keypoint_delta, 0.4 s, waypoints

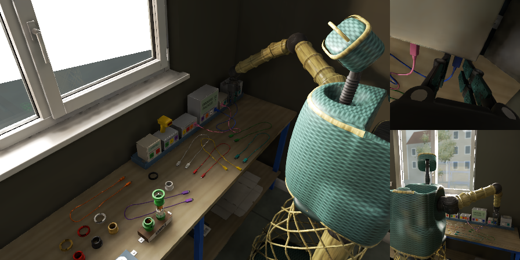R 283 1075 1837, 1 100 0, 62 0 79, 30. Camera 1162, 0 59 81, 100 -1 0

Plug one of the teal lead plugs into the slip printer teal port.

R507487495500500499500500499
